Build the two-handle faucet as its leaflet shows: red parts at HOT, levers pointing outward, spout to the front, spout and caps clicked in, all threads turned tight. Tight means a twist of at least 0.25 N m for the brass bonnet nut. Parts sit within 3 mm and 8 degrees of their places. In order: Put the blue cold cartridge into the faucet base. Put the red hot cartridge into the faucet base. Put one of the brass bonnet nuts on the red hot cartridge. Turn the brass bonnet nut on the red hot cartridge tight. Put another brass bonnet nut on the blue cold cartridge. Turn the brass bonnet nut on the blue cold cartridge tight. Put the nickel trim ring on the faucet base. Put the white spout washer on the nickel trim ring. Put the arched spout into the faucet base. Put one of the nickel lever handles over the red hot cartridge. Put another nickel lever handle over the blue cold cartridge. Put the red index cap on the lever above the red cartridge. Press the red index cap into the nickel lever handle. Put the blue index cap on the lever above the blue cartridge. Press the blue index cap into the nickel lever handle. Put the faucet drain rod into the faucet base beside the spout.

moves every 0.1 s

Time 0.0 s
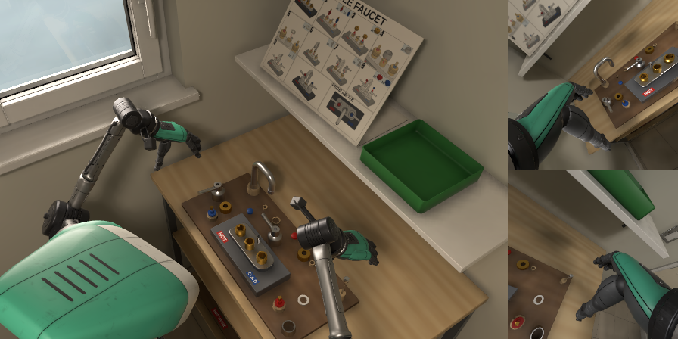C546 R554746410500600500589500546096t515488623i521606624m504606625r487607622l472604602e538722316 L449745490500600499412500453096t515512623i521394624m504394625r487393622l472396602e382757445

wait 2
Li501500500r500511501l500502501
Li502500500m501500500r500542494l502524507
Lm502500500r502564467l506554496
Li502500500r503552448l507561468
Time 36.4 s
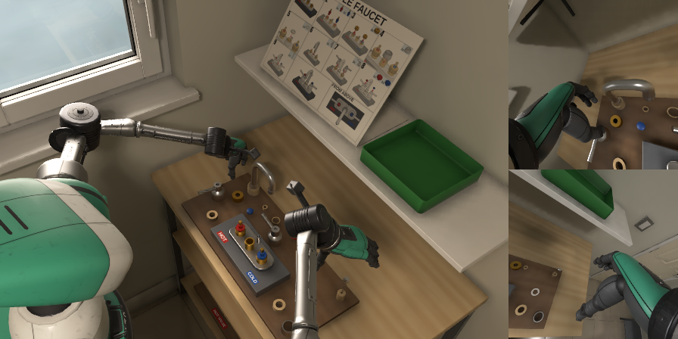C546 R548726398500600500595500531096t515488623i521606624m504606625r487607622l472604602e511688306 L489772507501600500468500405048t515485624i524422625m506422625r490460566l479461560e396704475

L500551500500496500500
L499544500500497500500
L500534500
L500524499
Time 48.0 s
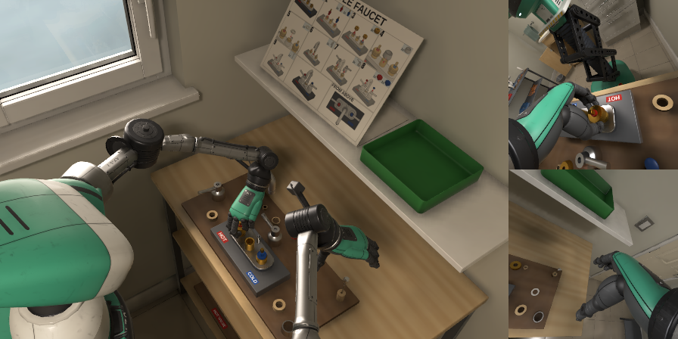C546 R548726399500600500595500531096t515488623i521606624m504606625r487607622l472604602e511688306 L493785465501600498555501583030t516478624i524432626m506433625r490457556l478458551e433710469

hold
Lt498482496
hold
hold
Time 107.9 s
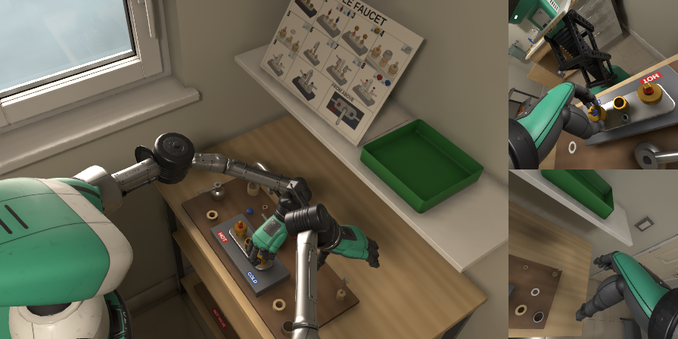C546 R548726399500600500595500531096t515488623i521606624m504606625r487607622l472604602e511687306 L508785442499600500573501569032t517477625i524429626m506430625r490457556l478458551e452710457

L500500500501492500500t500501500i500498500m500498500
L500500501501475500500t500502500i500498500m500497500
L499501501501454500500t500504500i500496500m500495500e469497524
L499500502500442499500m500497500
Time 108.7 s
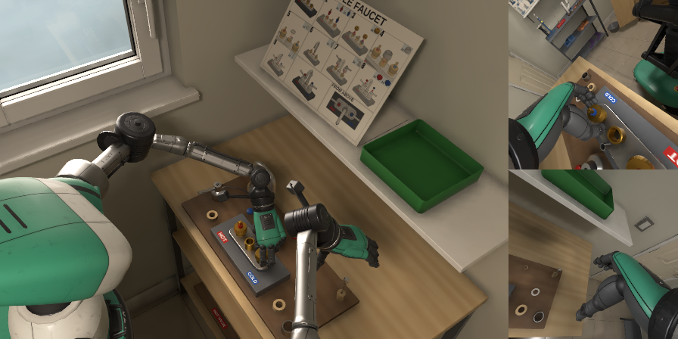C546 R548726399500600501595500531096t515488623i521606624m504606625r487607622l472604602e511687306 L508785443498600500461499592042t516482625i524424626m506425625r490459559l479460554e425707472

L499499499499454499500t499500500r500501505l500501503e469488509
L500499500500460499500r500500503
L500499500500464499500r500500502l500500502
L499499499500468499500r500500502l500500502
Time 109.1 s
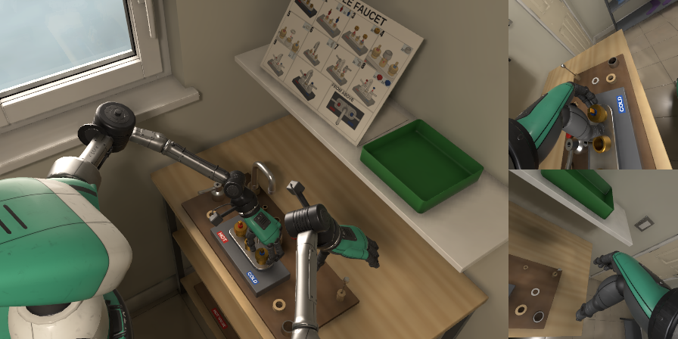C546 R548726398500600500595500531096t515488623i521606624m504606625r487607622l472604602e511687306 L508785443499600499416499553043t516482625i524424626m506425625r490459563l478461557e415702475

L498499498500470499500e495490501
L499499498500471500500r500500502l501500502
L500499498500470500500
L500500499500466501500
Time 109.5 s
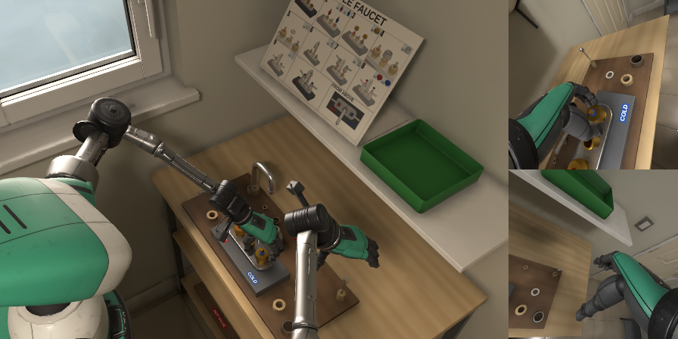C546 R548726398500600500595500531096t515488623i521606624m504606625r487607622l472604602e511687306 L507785442499600499401499514043t515482625i524424626m506424625r490460566l479461559e413700475

L500499500500462500500
L501499500501458500500
L501500500501450500500e527508495
L501500500501443500500
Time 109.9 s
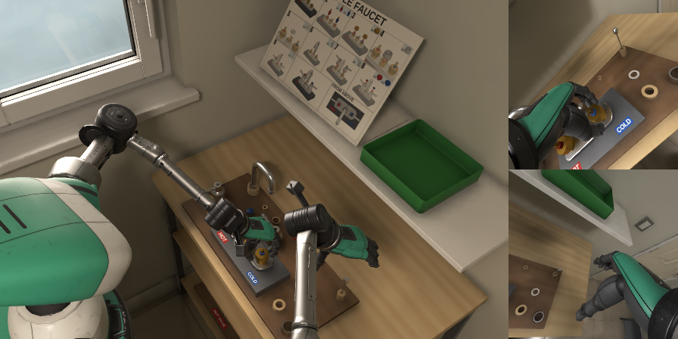C546 R548726399500600500595500531096t515488623i521606624m504606625r487607622l472604602e511687306 L507785442500600498411499455043t515482625i524424626m506424625r490460566l479461560e418704474

L501500500501439500500e549510485
L500500500501438501500
L500500499501438501500
L500500499501438502500e545516474
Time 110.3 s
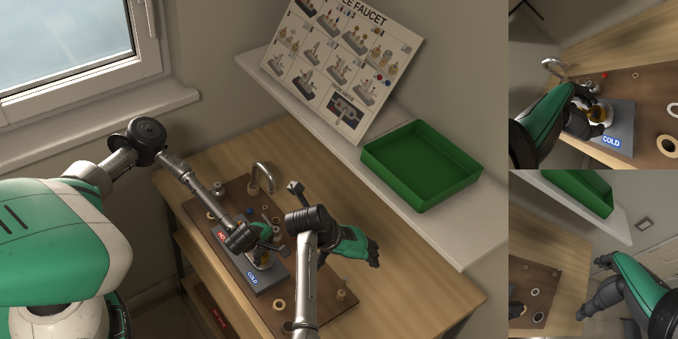C546 R548726398500600500595500531096t515488623i521606624m504606625r487607622l472604602e511687306 L508785442502600499466500406043t515482625i524424626m506424625r490460566l479461560e437709467

L500500499500439502500
L500499498500446502500
L499500498500467502500
hold
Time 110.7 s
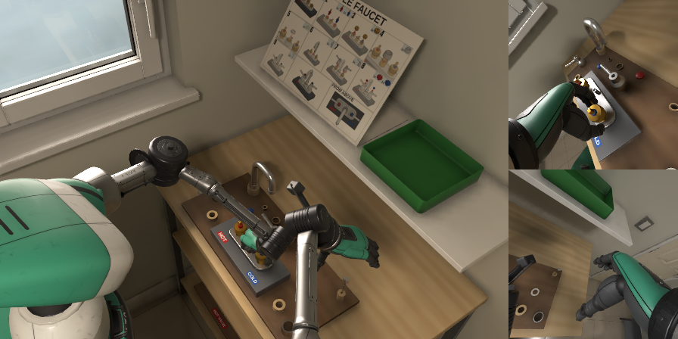C546 R548726398500600500595500531096t515488623i521606624m504606625r487607622l472604602e511688306 L508785442501600500546500411043t515482625i524424626m506424625r490460566l479461560e448715459

hold
hold
Lt500495500i500505500m500504500
Lt500494500i500506500m500505500
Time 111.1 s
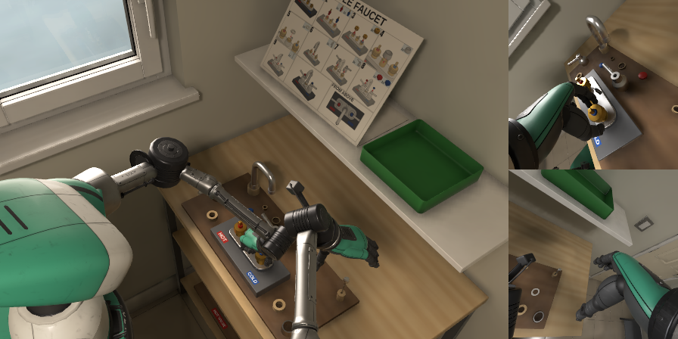C546 R548726398500600500595500531096t515488623i521606624m504606625r487607622l472604602e511688306 L507785442500600500547500412041t515481625i524425626m506425625r490460566l479461560e448716459

Li500506500
Lt499495500i500501500m500505500
Lt499495500m500505500
Lt500498499i499503499m500500499
Lt501492498i499507499m500503499r500500499l500500499
Lt501486496i499510498m500506497r500500497l500500497
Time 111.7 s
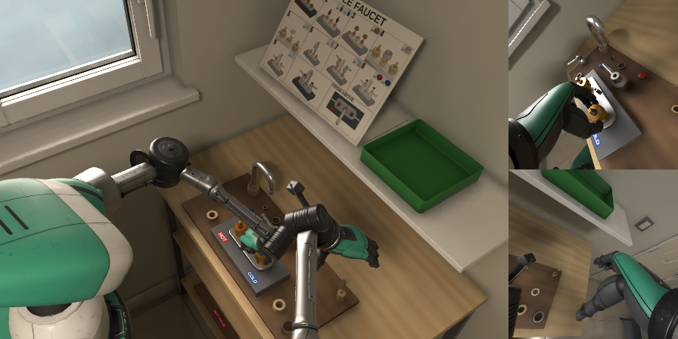C546 R548726398500600500595500531096t515488623i521606624m504606625r487607622l472604602e511688306 L508785442500600500547500412032t515476624i524429626m506429625r490460566l479461559e448716459

L500499499500507500500t501483496i499511498m500508498
L500499500500527500500i499511498m500508498r500500497e490490510
L500499500500546499500t501484496r500500497l501499498
L499499500500555499500l501499498
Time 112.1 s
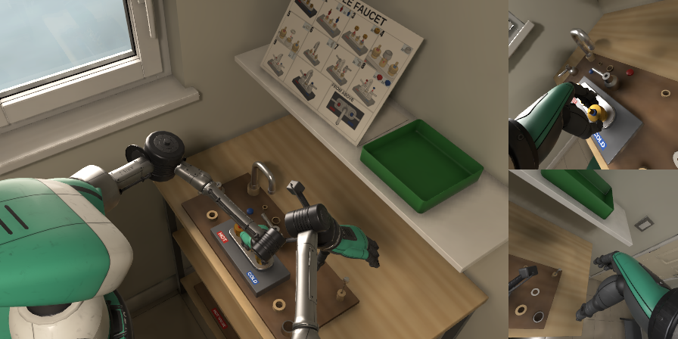C546 R548726399500600501595500531096t515488623i521606624m504606625r487607622l472604602e511687306 L508785442500600500524500403030t515475624i524430626m506430625r490460563l479461557e444712462

L499500500500556500500m500508497r500500497l501499498e464483524
L500500500500556500500i498511497r500500497l500500498
L500499500499556500500
L499499500499557500500r500499497l500500498
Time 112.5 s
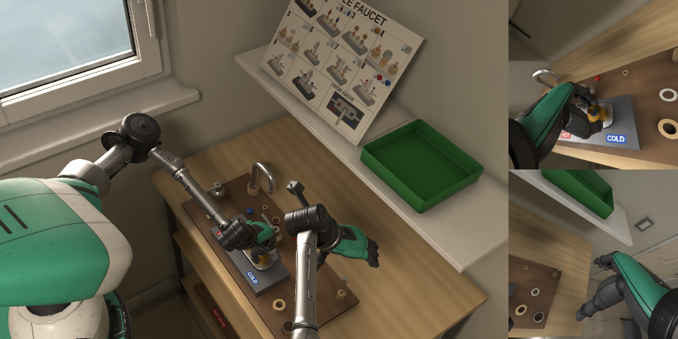C546 R548726399500600500595500531096t515488623i521606624m504606625r487607622l472604602e511687306 L508785442500600500439500421030t515475624i524430626m506431625r490460559l479460554e428707471

L499499499499556499500e458488512
L499499499499553499500
L499500499499550500500r499499499l500499499e477487505
L499500499499542500500
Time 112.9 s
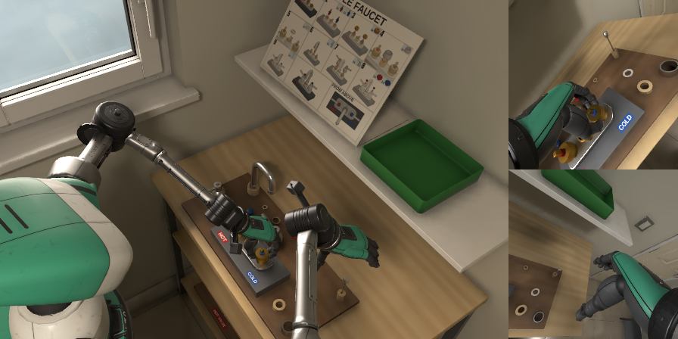C546 R548726399500600500595500531096t515488623i521606624m504606625r487607622l472604602e511688306 L508785443499600500401499486030t515475624i524430626m506430625r490459557l479459552e414702475

L500499499499534499500
L500499499499529500500t503484496r500499499l500499499
L500500500499528500500
L500500500499528500500
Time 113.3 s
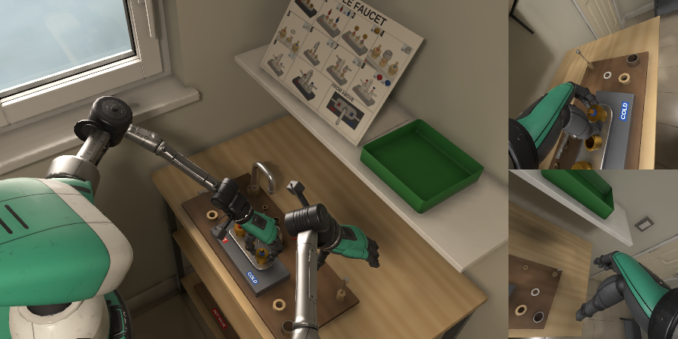C546 R548726399500600500595500531096t515488623i521606624m504606625r487607622l472604602e511688306 L508785443499600499405500531030t515475624i524430626m506430625r490458556l478458551e414699475

L500500500500529500500e505509499
L500500500500530500500
L500500500500532500500e509520497
L500500500500541500500
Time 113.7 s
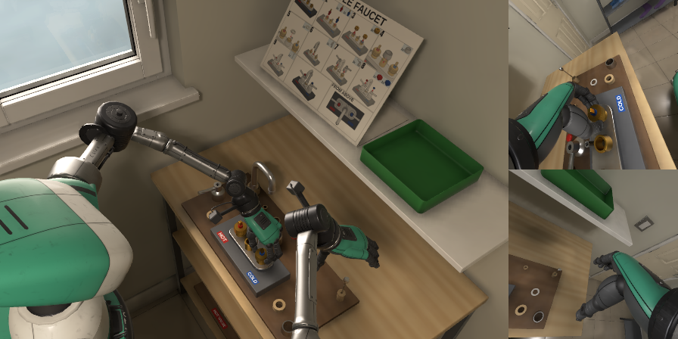C546 R548726398500600500595500531096t515488623i521606624m504606625r487607622l472604602e511688306 L508785443499600499423500563030t516475624i524430626m506431625r490457556l478458551e417704475

L500500499500551500500
L501500499500556500500
L501500499500557500500
L500500499500557500500e549507477
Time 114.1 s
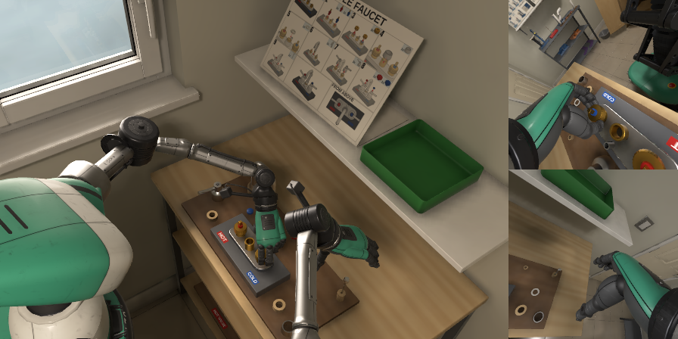C546 R548726399500600500595500531096t515488623i521606624m504606625r487607622l472604602e511687306 L508785442499600500493500600030t517476624i524430625m506431625r490457556l478458551e432710469

L500500499500557500500t500483495m500506498
L500499499501557501500e547500470
L500499499501552501500e540495472
L500499500501533501500
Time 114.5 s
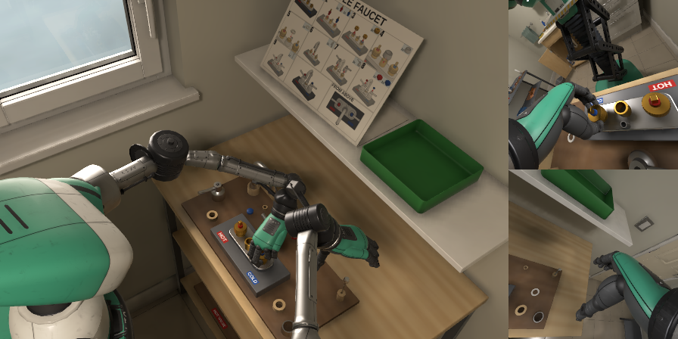C546 R548726399500600500595500531096t515488623i521606624m504606625r487607622l472604602e511687306 L508785442499600499565501576030t516476624i524431625m506432625r490457556l478458551e450710458

L500499500501513500500
Lt499482496i499509498
hold
Lt499488497i499507499m500504499
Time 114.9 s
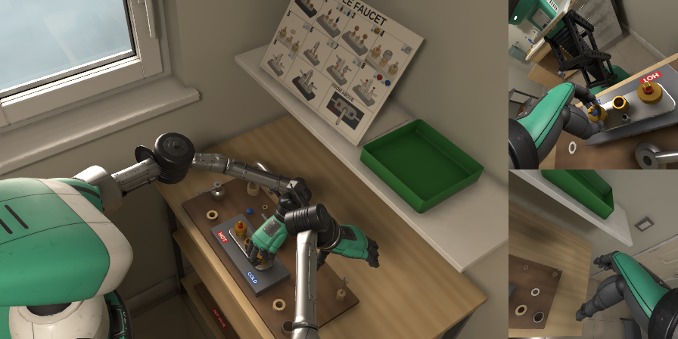C546 R548726399500600500595500531096t515488623i521606624m504606625r487607622l472604602e511688306 L508785442499600499574502568030t516476624i524430625m506432625r490457556l478458551e452710457

L500499500502498500500t500496500i500502500m500501500
L500499500501497500500t501501500i500499500m500499500
L500499501501495500500t501501500i500498500m500499500
L500500501501488500500t500501500i500498500m500498500
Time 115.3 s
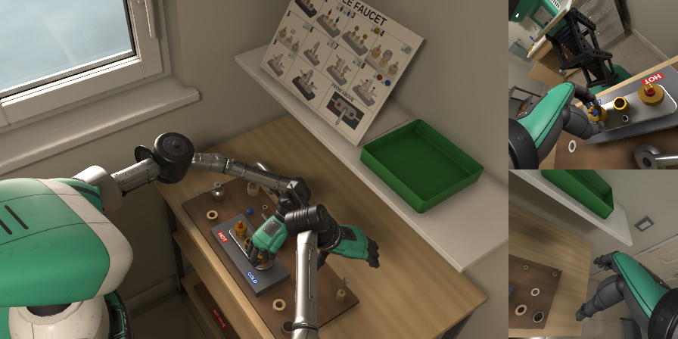C546 R548726398500600500595500531096t515488623i521606624m504606625r487607622l472604602e511688306 L508785442499600499571501570034t516478625i524429626m506430625r490457556l478458551e452710457

L500500501501468500500t500502500i500498500m500497500
L500500501501450499500t500504500i500497500m500496500e465498526
L499500502500440499500
L498500502500438499500t500502500i500498500r500502502l500501501
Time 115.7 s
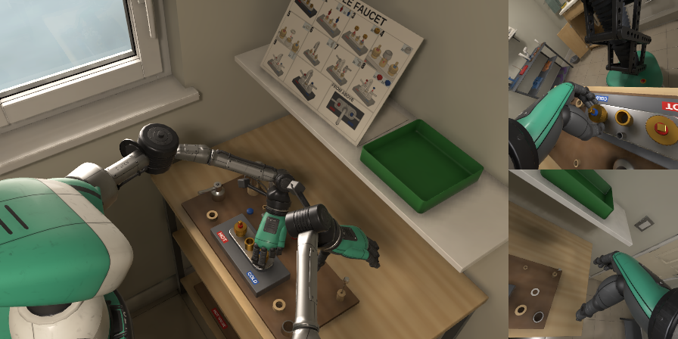C546 R548726398500600501595500531096t515488623i521606624m504606625r487607622l472604602e511687306 L508785442499600500518500598040t516481625i524426626m506426625r490457556l478458551e440710466

L498500502500438500500t499500500m500499500r500502506l501502505e446491525
L499499500500440499500r500500505l500502503
L499498499499448499500r500500504l501502505
L499498500499456498500m501499501r500500502l500501504
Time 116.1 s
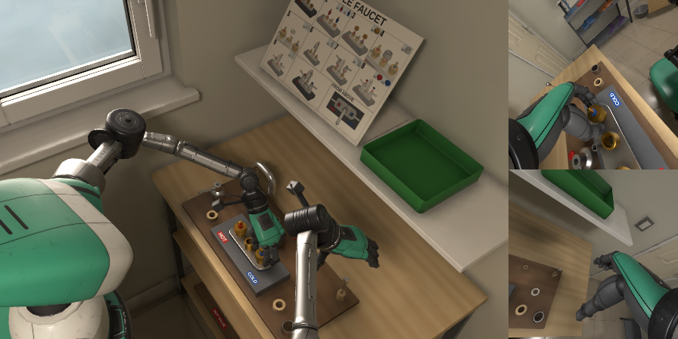C546 R548726398500600500595500531096t515488623i521606624m504606625r487607622l472604602e511688306 L508785442498600500440499580041t516482625i524425626m506426625r490459561l478460555e420706474

L499499500500460499500r500500502e478487505
L499499499500464499500m501499500r500500502
L499499498500467499500r500500502l501500502
L499500498500469500500r500500502
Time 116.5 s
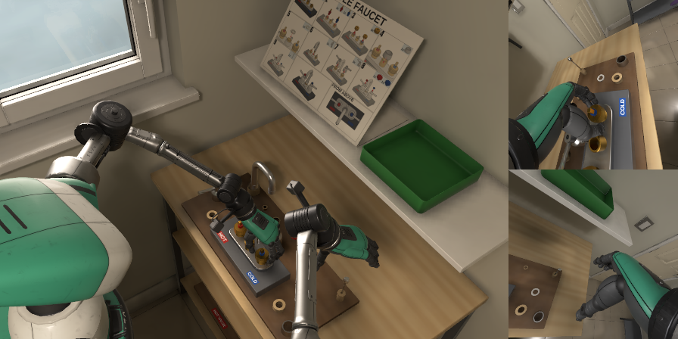C546 R548726398500600500595500531096t515488623i521606624m504606625r487607622l472604602e511687306 L507785443499600499408499539042t515482625i524425626m507425625r490459564l478461559e413702475

L500499498500468500500r500500502
L500499499500465500500
L500499500500462500500r500501501
L500499500500459500500
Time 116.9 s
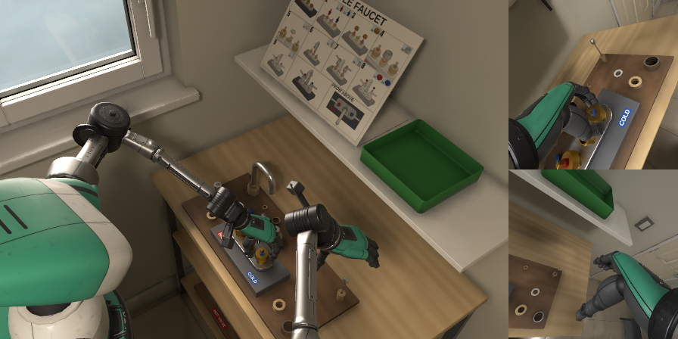C546 R548726398500600500595500531096t515488623i521606624m504606625r487607622l472604602e511687306 L507785442499600499400499491042t515482625i524425626m507424625r490459566l479461560e412704475

L501500500501451500500
L501500500501443500500e537513491
L501500499501439500500
L501499500501438500500
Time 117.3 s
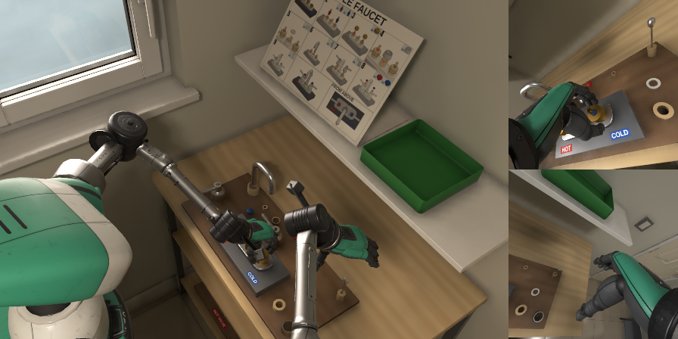C546 R548726399500600500595500531096t515488623i521606624m504606625r487607622l472604602e511687306 L508785442502600498434500425042t515482625i524425626m507424625r490460566l479461560e425709472

L500500499501439501500e550516477
L500500499501439502500
L501500499501438502500
L500500498500442502500e533516473
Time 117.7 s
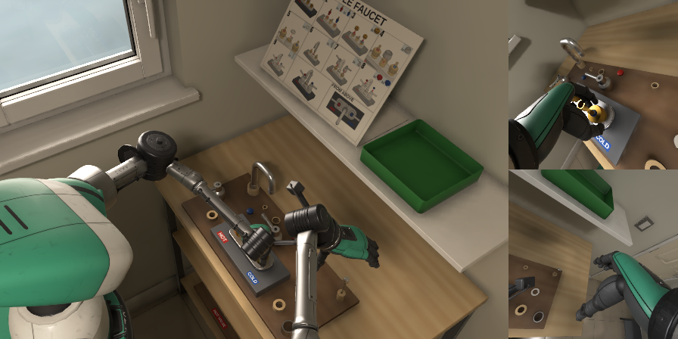C546 R548726398500600500595500531096t515488623i521606624m504606625r487607622l472604602e511688306 L508785442502600500504500400042t515482625i524425626m507424625r490460566l479461560e442717463

L499500498500463502500
L499500499500485501500
hold
hold
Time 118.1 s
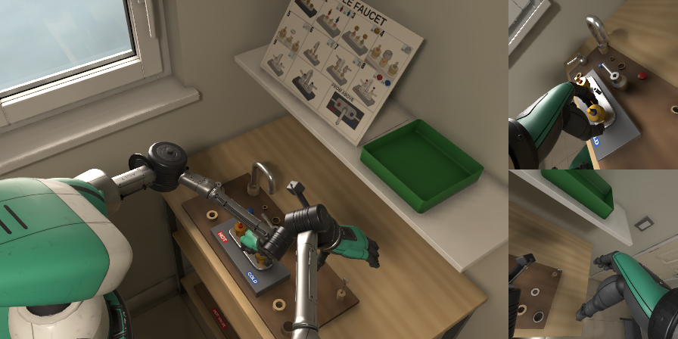C546 R548726398500600500595500531096t515488623i521606624m504606625r487607622l472604602e511687306 L508785442501600501547500412042t515481625i524425626m507424625r490460566l479461560e447719458

L500499499t500497500i500504500m500503500
Lt500494500i500507500m500505500
hold
Lt499495500i499502499m500505500
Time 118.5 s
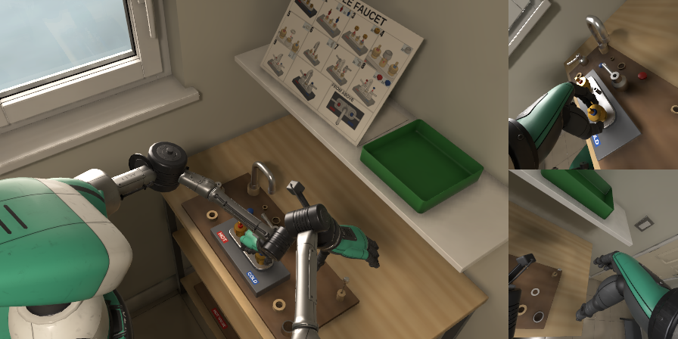C546 R548726399500600500595500531096t515488623i521606624m504606625r487607622l472604602e511687306 L508785442501600501547500412034t516477625i524428626m507428625r490460566l479461560e447719458

Lt499495500i499501499m499500500
Lt500494499i499507499m499503499l500500499
Lt501489497i499510498m499505498r500500497l500500497
Lt501489497i499511498m500507498
L500500500500504500500t501488497r500500497
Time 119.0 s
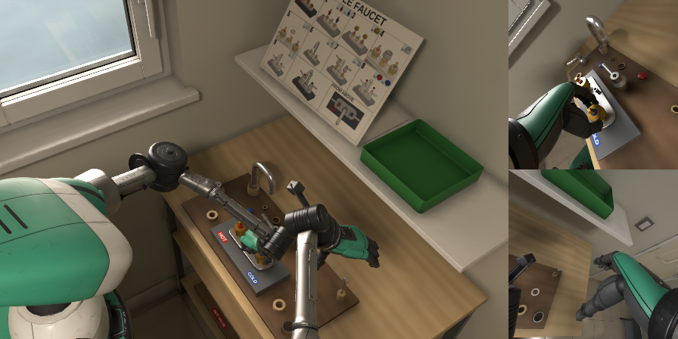C546 R548726399500600500595500531096t515488623i521606624m504606625r487607622l472604602e511687306 L508785442501600501547500412031t515475624i524429626m506429625r490460564l479461557e447719458

L500500500500523500500t501487497i499511498m500507498r500500497l501499497
L500499500499543500500t501488497i499509498m500505498r500500497
L499499500499554500500r500500497e471483524
L499500500500556500500t501486496i498510498m500506498r500500497l500500498
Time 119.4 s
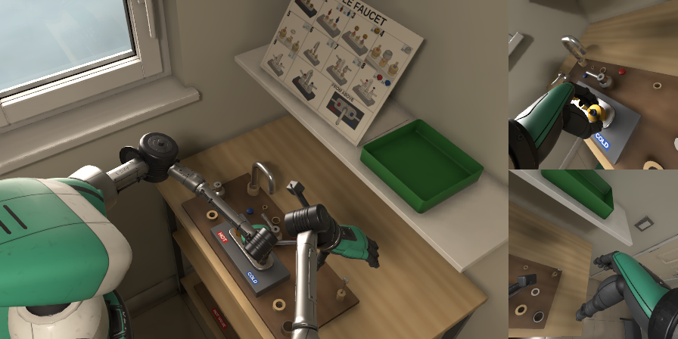C546 R548726398500600501595500531096t515488623i521606624m504606625r487607622l472604602e511687306 L508785442501600499498499400030t515475624i524430626m506430625r490460560l479460555e440715464

L499500500500556500500t502484496m500507498l500500498
L499499500500556500500i499511497r500499497l500500498e456484521
L499499500499557499500l500499498
L500499499499556499500
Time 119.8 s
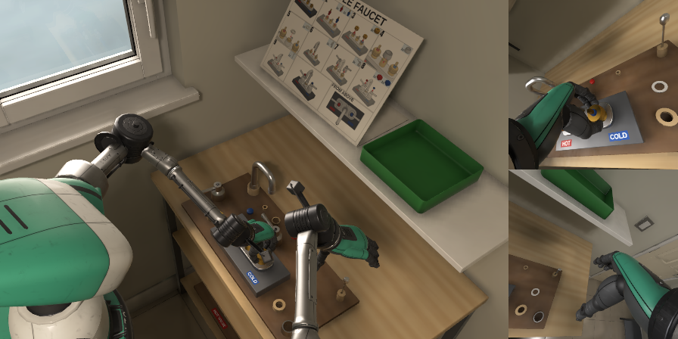C546 R548726399500600501595500531096t515488623i521606624m504606625r487607622l472604602e511688306 L508785442500600499427500432030t515475624i524430626m506430625r491459557l479460552e423709473

L500499499499554499500
L499500499499551500500t501484496i498510498r499498499l500499499e477486505
L499499499499544500500
L500499500499536499500
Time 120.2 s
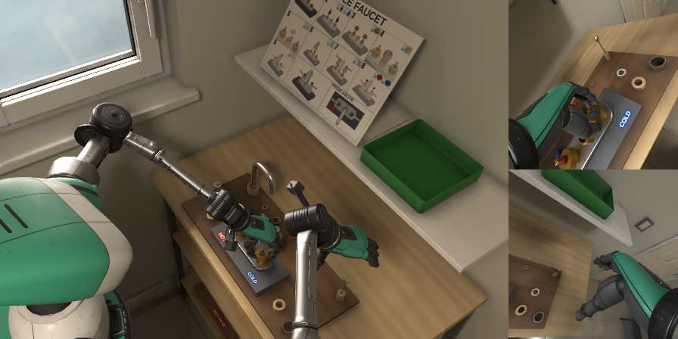C546 R548726399500600500595500531096t515488623i521606624m504606625r487607622l472604602e511687306 L508785442499600500400499498030t514475624i524430626m506430625r490458556l478458551e412703475

L500500500499532499500
L500499500499530500500
L501500501500530500500
L501500500500530500500t502486497i499509498m500506499
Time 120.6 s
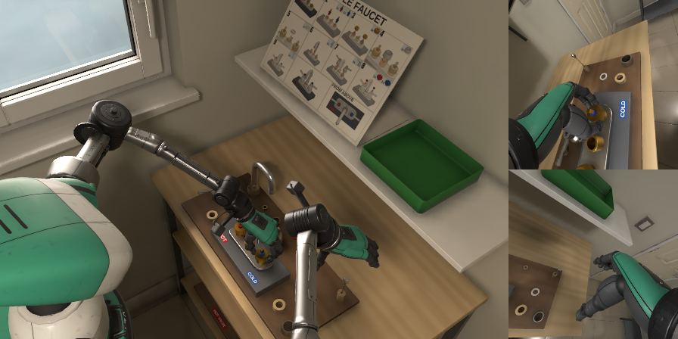C546 R548726399500600500595500531096t515488623i521606624m504606625r487607622l472604602e511687306 L508786443499600499409499541030t515475624i524430626m506430625r490458556l478458551e414702475

L501500500500531500500t502484496i499510498m500506498r500499500
L501500500500535500500e514517496
L501500500499544500500t501485496
L501500500499553500500t500483495
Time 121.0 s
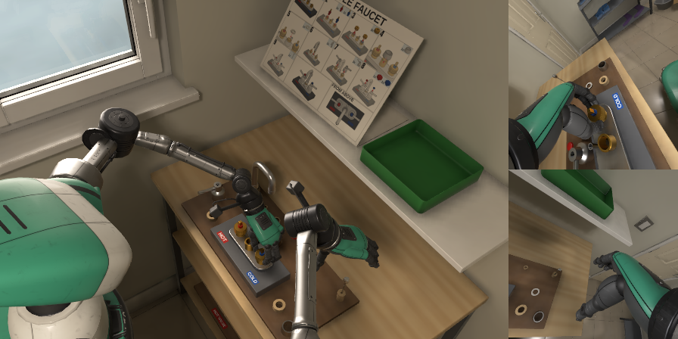C546 R548726398500600500595500531096t515488623i521606624m504606625r487607622l472604602e511687306 L508785443499600499441500580030t516475624i524430626m506431625r490457556l478458551e420707474

L501500499499557500500
L501500499500557500500i498511497
L501500499500557500500
L501499499501558500500e550503472
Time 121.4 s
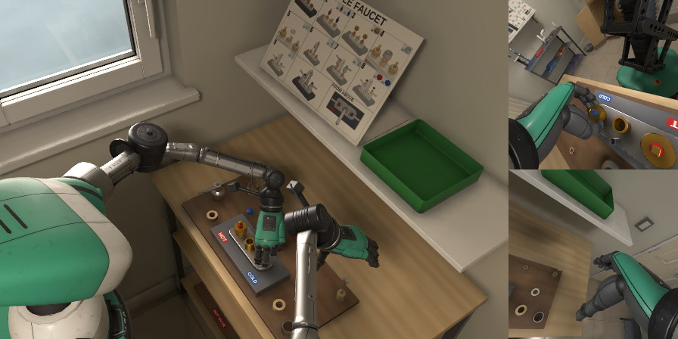C546 R548726399500600500595500531096t515488623i521606624m504606625r487607622l472604602e511687306 L508785442499600499517501599030t516475624i524430626m506431625r490457556l478458551e438713466

L501499499501558501500e546496470
L501499499501549501500
L501499499501528501500t499483496
hold
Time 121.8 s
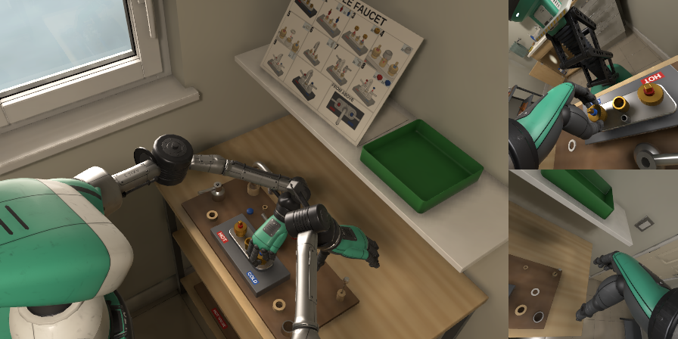C546 R548726398500600500595500531096t515488623i521606624m504606625r487607622l472604602e511688306 L508786442499600499573502569030t517475624i524430626m506431625r490457556l478458551e452712457

hold
L500499500
Lt498490498i499507499m500503499
L500499500501498500500t500498500i500501500m500501500
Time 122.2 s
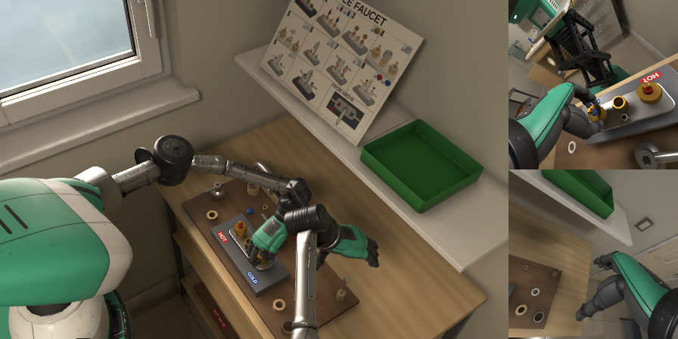C546 R548726399500600500595500531096t515488623i521606624m504606625r487607622l472604602e511688306 L508785442499600499573501568030t516476624i524430626m506431625r490457556l478458551e452712457

L500499500501496500500t500501500i500499500m500499500
L500498500501494500500t500501500i500499500m500499500
L500497500501485500500t500502500i500498500m500498500e492497507
L500498500500465500500t500502500i500498500m500497500
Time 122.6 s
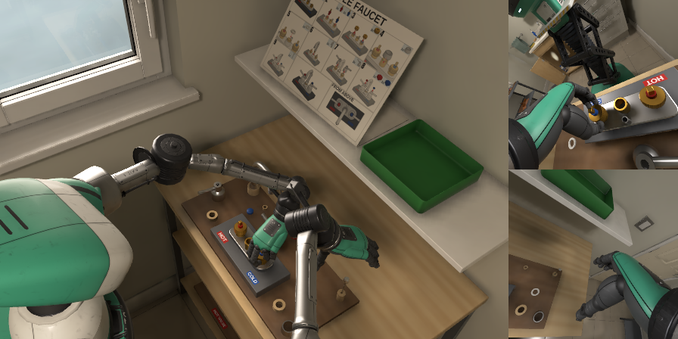C546 R548726398500600500595500531096t515488623i521606624m504606625r487607622l472604602e511688306 L508785442499600500565501576035t516478625i524428626m506429625r490457556l478458551e450712458

L499500502500447500500t500504500i500496500m500497500e462497527
L498501502500440500500t500503500
L498499502500438500500r500501502l500501501
L498499501500438500500t499501500m500499500r500502503l500502504e445491524
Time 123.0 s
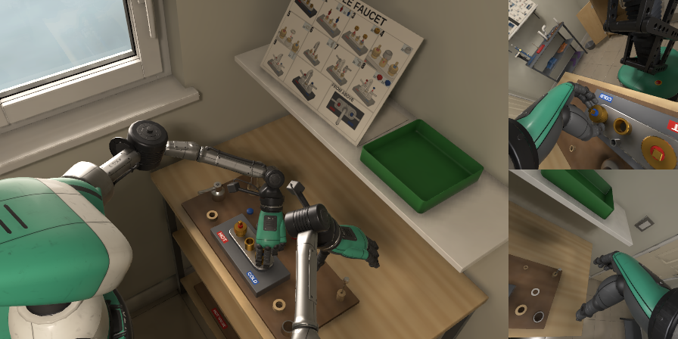C546 R548726399500600500595500531096t515488623i521606624m504606625r487607622l472604602e511687306 L508785442498600500492500600041t516481625i524424626m506426625r490457556l478458551e433710469

L498499500500441499500i499500499r500502507l501503504
L499499499500450499500l501501505
L499499499500457499500
L499499500500461499500r500500502l500500502e479488505
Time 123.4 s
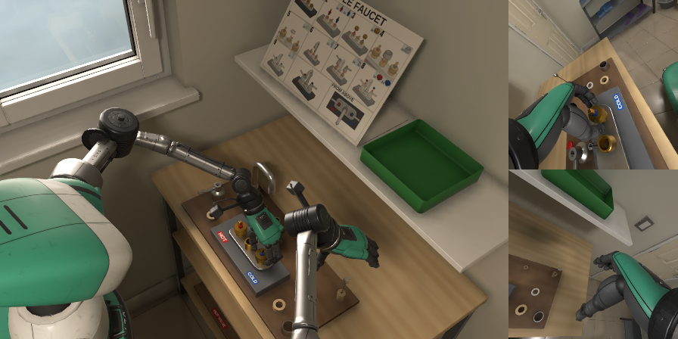C546 R548726398500600501595500531096t515488623i521606624m504606625r487607622l472604602e511688306 L508785442498600499432499573042t516482625i524424625m506425625r490459563l479461556e416706475

L499499499500464499500m501499500r500500502l500500502
L499499498499467499500i500501500r500500502
L499499498499468500500l500500502
L499500499500467500500r500501501
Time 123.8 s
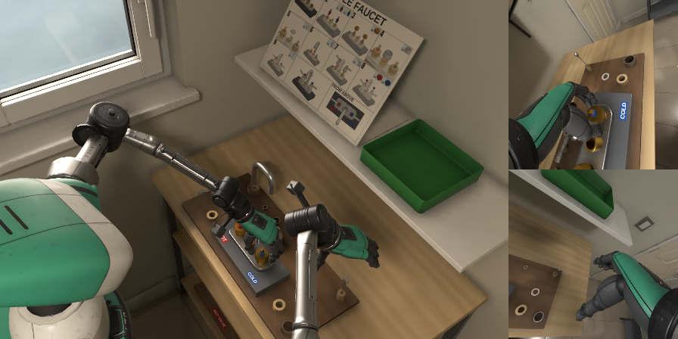C546 R548726398500600500595500531096t515488623i521606624m504606625r487607622l472604602e511688306 L508785442499600499405500531042t516482625i523425625m507425625r490459565l478461558e411703476

L500500500501464500500
L500500500501461500500
L501499500500457500500
L501499500500449500500
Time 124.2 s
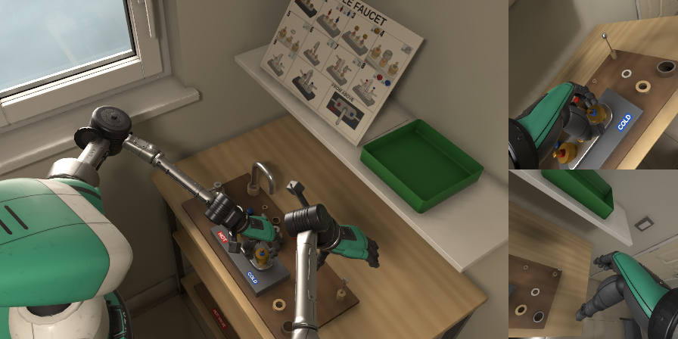C546 R548726398500600500595500531096t515488623i521606624m504606625r487607622l472604602e511688306 L507785442500600499402500479042t516482625i523425625m507424625r490460566l478461559e413707475

L501500500501442501500
L501500499501438501500e550515484
L501500499501438501500
L501499500502438501500
